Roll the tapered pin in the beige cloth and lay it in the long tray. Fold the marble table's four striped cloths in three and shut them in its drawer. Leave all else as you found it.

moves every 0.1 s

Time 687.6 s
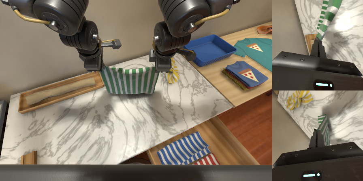C554 R522593349500592540499540408002e575500319 L463593349500592540500540408003e410503317 E500554

R500518481495500500500 L500518482495500500500
R500518481495500500500 L500517482495500500500
R500517482495500500500 L500518481495500500500
R500517482495500500500 L500518481495500500500
R500518481495500500500 L500518481495500500500
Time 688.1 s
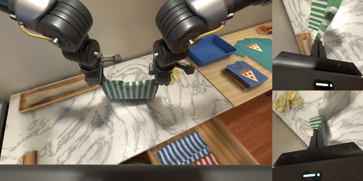C554 R522604338500595532499532405002e573505322 L463604338500595532501532405002e412507319 E500554

R500519481495500500500 L500518481495500500500
R500519481495500500500 L500518481495500500500
R500518482495500500500 L500518482496500500500
R500518482496500500500 L500518482496500500500
R500518481496500500500e493511505 L500519481495500500500
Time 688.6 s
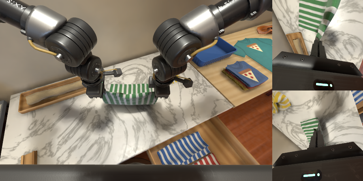C554 R522613329500597524499524403002e571512325 L463613329500597524501524403002e414513323 E500554

R500518481495499500500e494512505 L500518481495500500500
R499518482495499500500e495514506 L500518482495500500500
R500518482495500500500e495516506 L500518482496500500500
R500519482496500500500e494515506 L500519481495501500500
R500519481496500500500 L500518482495500500500
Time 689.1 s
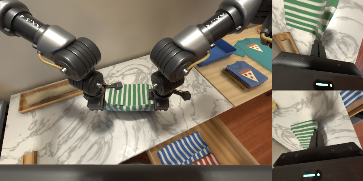C554 R522623319500599516500516401002e567519328 L463623319500599516500516401002e417521326 E500554

R499518481495500500500 L500518482495500500500
R500518481495500500500 L500519481496500500500e507515506
R500518482495500500500 L500518482496500500500
R500518482496500500500 L500518482496500500500
R500515485496500500500 L500515485496500500500
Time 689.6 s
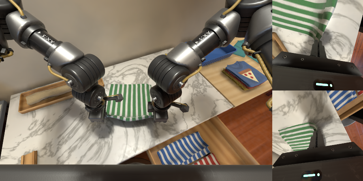C554 R522633309500600508500508400002e564529331 L463633309500600509500509400003e420530329 E500554

R500512488497500500500 L499512487497500500500
R500506493 L500507493498500500500
R500502497
hold
hold
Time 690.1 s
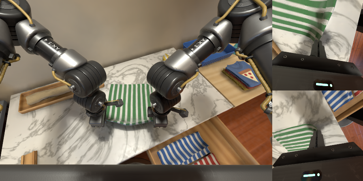C554 R522636306500600506500506400002e563533331 L463636306500600506500506400003e421534330 E500554

R500500500
hold
R500501504 L499501503
R500502509501500500500 L499502509501500500500
R500503514502500500500 L499503514502500500500
R500504516502500500500 L498504516503500500500
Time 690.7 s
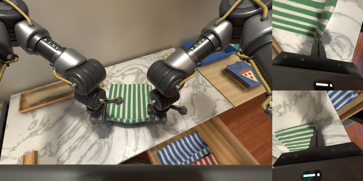C554 R522637310500600508500508400002e564533332 L463637310500600508500508400003e419535330 E500554

R499505517502500500500 L498505516
R499506516502500500500 L499505516502500500500
R500507516 L499506516
R501507515 L500507515
R501508514e504504500 L500508514
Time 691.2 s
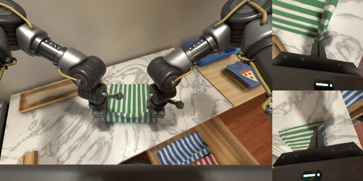C554 R522641318500600510500510400002e567536332 L463640318500600510500510400003e416538330 E500554

R500508513 L500509513
R499509513 L500509513
R499509513499500500500 L500509513499501499500e498503500
R500510512 L500509513e498505500
R501510511499500501500 L500510511499500500500
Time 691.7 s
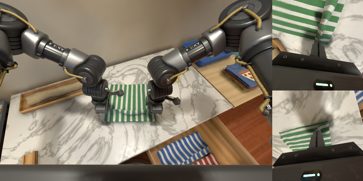C554 R522647326500600508500508400002e569540332 L463646326500600509500509400003e414541330 E500554

R501510509498500501500 L500510509498499500500
R500509508497500500500 L500509509497500500500
R500509508497500500500 L500509508497500500500
R499510508497500500500 L500510507497500500500
R500510507497500500500 L500510507497500500500
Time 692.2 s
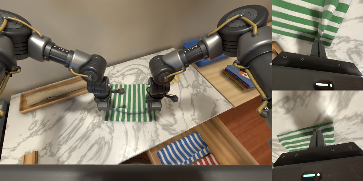C554 R522652330500600503500503400002e570545333 L463652330500600504500504400003e413546330 E500554

R500510506497500500500 L500510507497500500500
R500510505497500500500 L500510506498500500500
R500510504 L500510504498500500500
R500509502 L500509501
R500508501 L500509500
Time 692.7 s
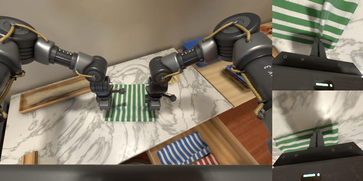C554 R522657332500600500500500400002e570549333 L462656332500600500500500400003e414550330 E500554

R500506500 L500506500
R500503499
hold
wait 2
R500500500 L500501500
R500502500 L500502500
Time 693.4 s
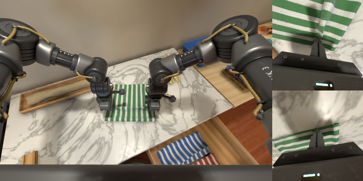C554 R522658332500600500500500400002e570551333 L462658332500600500500500400003e414552330 E500554

R500503500 L500502499
R500503500 L500502499
L500502499
R500501500
L500501500
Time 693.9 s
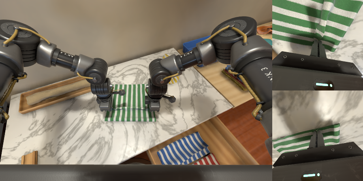C554 R522659332500600500500500400002e570552333 L462659332500600500500500400003e414552330 E500554

R500501500499500500510 L500501500500500500510
L500501501
R500500502500500500514 L500500502500500500510
R500500503 L500500503
R500500504500501500504 L500499503
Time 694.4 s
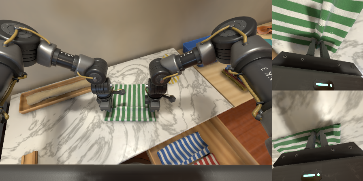C554 R522659333500600500500500400016e570552333 L462659333500600500500500400017e414553330 E500554

R500500503 L500499503500500500504
R500500503500500500505 L500499503500500500508
R500501503 L500500503
R500501503 L500500503500500500505
R500500503500500500504 L500500503
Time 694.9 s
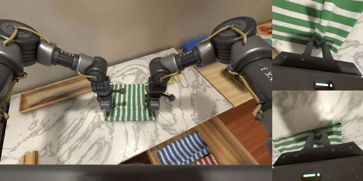C554 R522659334500600500500500400025e570552333 L462659334500600500500500400030e414552330 E500554

R500500503500500500509 L500500503
R500501503 L500500503500500500504
R500500503 L500500503500500500508
R501499503500500500504 L500500503
R501499503 L500500503
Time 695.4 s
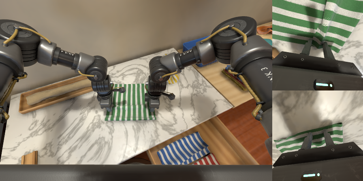C554 R522659336500600500500500400038e570551333 L462659336500600500500500400038e414552330 E500554

R500500502
hold
R500501500 L500500500
R500501500
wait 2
R500495501 L500495501
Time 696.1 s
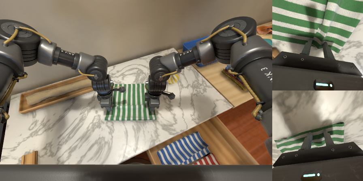C554 R522659337500600500500500400038e570552333 L462659336500600500500500400038e414552330 E500554

R500489502 L500490502
R500485503 L501485503
R500484503501500500500 L501483504500500500503
R500484508 L501484509
R500485514500500500504 L500486514500500500505
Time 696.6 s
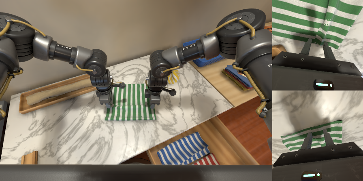C554 R522652339500600501500501400038e571546333 L463652339500600500500500400041e413547330 E500554

R500487521 L500487521
R500488526500500500507 L500488526
R500488527 L500488528
R500489525 L500489526500500500503
R500491520 L500491519
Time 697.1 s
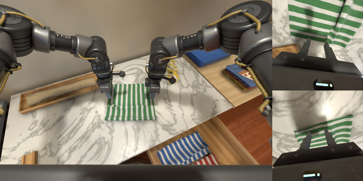C554 R522646351500600500500500400045e570542332 L463646351500600500500500400046e415543330 E500554

R500493514 L500494514
R500496508 L500497508
hold
hold
hold
hold
